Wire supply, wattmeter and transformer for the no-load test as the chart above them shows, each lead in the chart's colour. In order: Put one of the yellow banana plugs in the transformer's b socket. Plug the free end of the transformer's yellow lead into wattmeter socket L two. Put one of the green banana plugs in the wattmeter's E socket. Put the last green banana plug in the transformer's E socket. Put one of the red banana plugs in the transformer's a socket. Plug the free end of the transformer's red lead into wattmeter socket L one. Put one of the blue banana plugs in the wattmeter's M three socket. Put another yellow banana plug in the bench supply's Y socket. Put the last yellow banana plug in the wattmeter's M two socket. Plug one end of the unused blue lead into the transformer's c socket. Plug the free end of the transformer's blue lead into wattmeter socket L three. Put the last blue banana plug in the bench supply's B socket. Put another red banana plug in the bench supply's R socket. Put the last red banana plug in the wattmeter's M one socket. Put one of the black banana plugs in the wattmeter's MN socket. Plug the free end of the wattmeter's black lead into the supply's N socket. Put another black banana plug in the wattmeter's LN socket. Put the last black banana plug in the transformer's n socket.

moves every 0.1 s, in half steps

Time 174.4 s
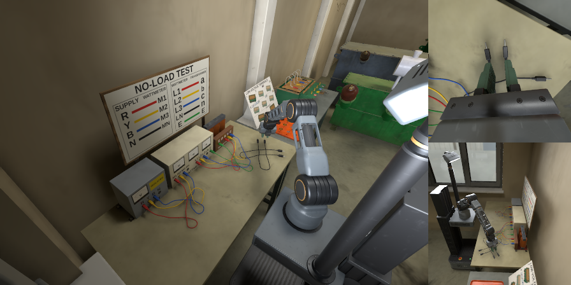C539 R588702521503593537600500492022e589606432

R523524519
R507516507
R503508503501502499500
hold
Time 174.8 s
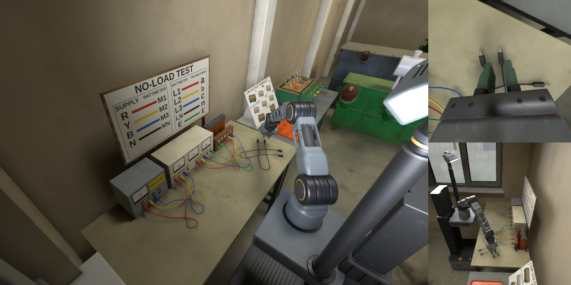C539 R589705522504593537600500490022e590610435

hold
hold
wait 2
R500518500500504500500
R500536500500506500500
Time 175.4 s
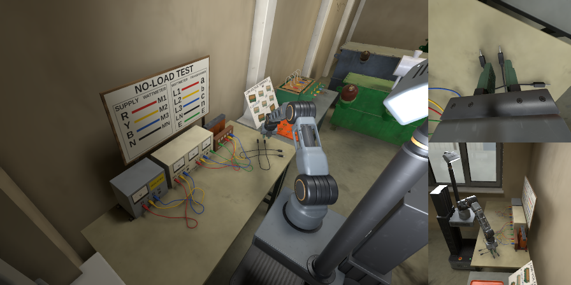C539 R589706522504593537599500489022e590611435

R499548499500508500500
R500548500500506500500
R500540500500504500500
R500526500
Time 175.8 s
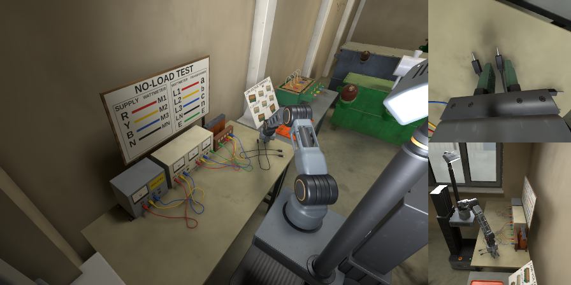C539 R589716522506593537599500485022e589616439

R499512499
R499506499
R500502500
hold
R500500500500500500478
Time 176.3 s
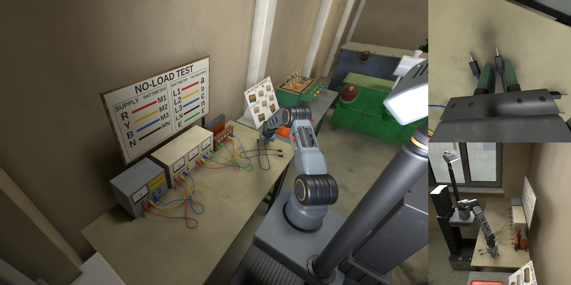C539 R589717522506593537599500484022e589617439

hold
hold
hold
hold
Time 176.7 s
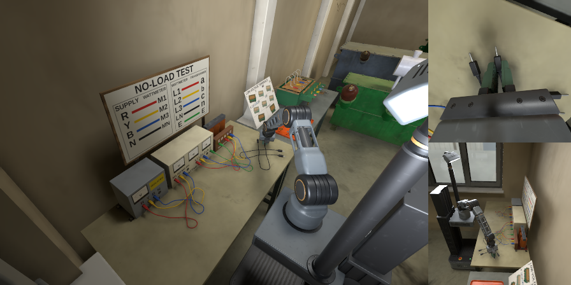C539 R589717522506593537599500484011e589617439

hold
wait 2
R500474500
R496446496500498500500
R478428482500494500500
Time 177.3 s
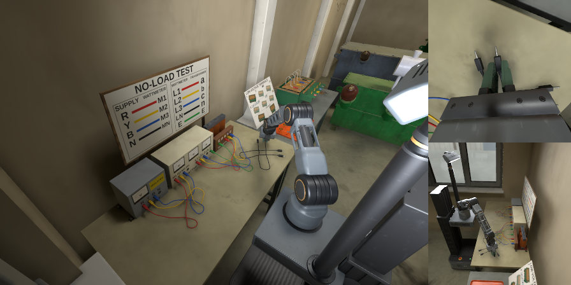C539 R589710521506593537599500485011e589614437

R457430464500488500500
R432450444500480500500
R412476427499476501500
R401492418499472501500
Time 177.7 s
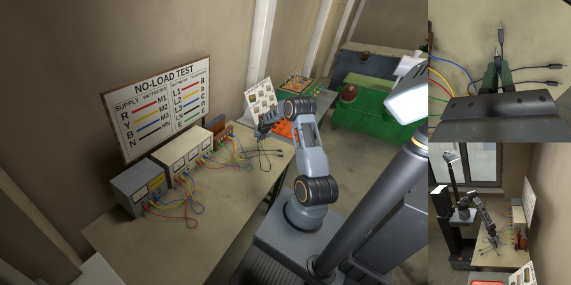C539 R573701509500593538600500500011e584601428

R399496415500472500500
R399496415500472500500
R397496417497470500500
R396498415497470500500
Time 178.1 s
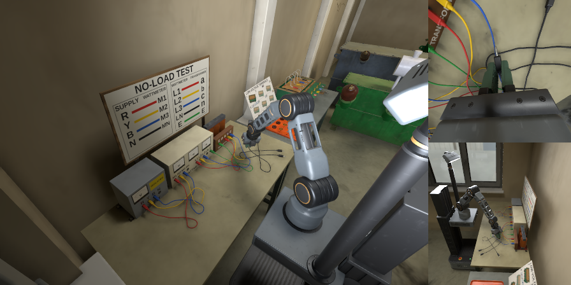C539 R551700491492593537598500522011e576594419

R396498412499470501500
R396498412500470500500
R397496414500470500500
R397496414499472501500
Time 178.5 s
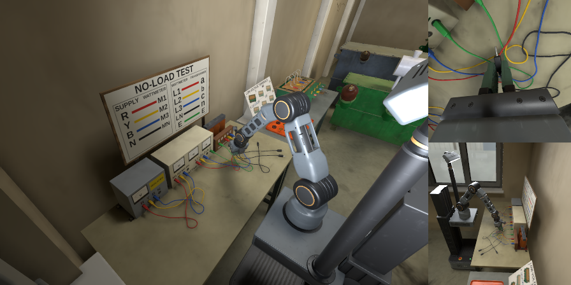C539 R530699472485593534591499542011e568590410

R397498414499472501500
R397498414499470501500
R396498412499470501500
R396498412500470500500
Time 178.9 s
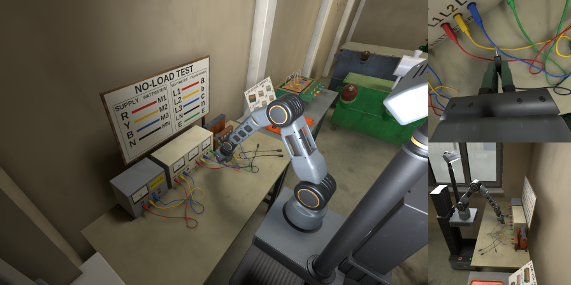C539 R508699454477593530580500560011e560589402

R397498414500470500500
R396500415499472501500
R399506424499474501500
R408524449500478500500
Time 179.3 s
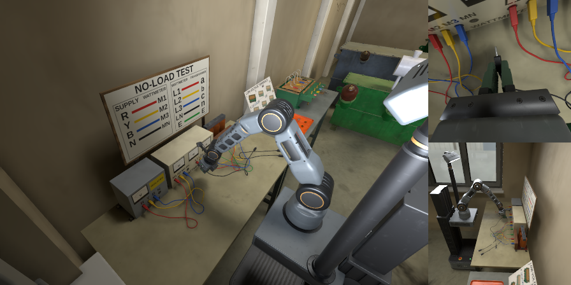C539 R487699437472593525566499575011e551591395

R420542477500484500500
R443542499499492501500
R468532508
R486518509
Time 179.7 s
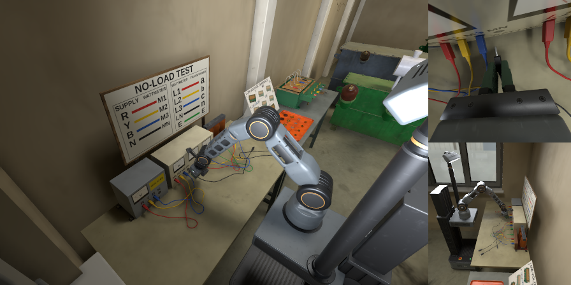C539 R477707437471593523562500578011e542599397

R495510506
hold
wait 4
R499500501
R499498507
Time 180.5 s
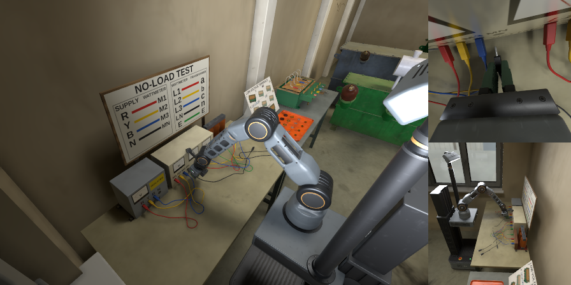C539 R476707438470593523562500578011e541600397

R499498510
R499498510500498500500
R499498510
R496498510
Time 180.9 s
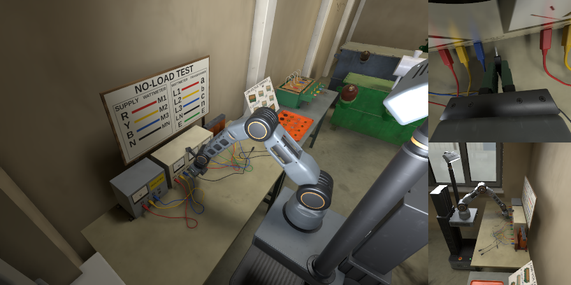C539 R476707440470593523561500579011e541600398

R496498510
R495498509
R495498509
R492500509
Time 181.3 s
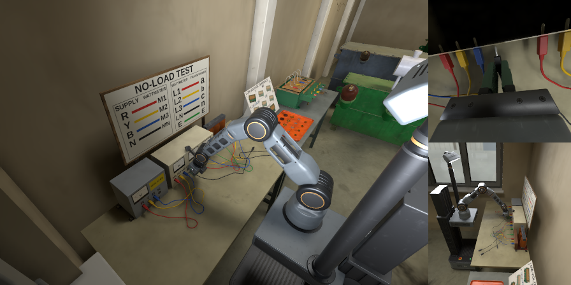C539 R475707441470593523561500579011e541601399

R490500507
R492500506
R490500507
R490500507
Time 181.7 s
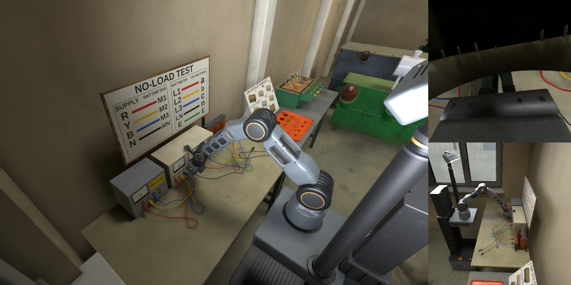C539 R473707443471593523562500579011e540602400

R489500509
R489500509
R488500510
R485502510
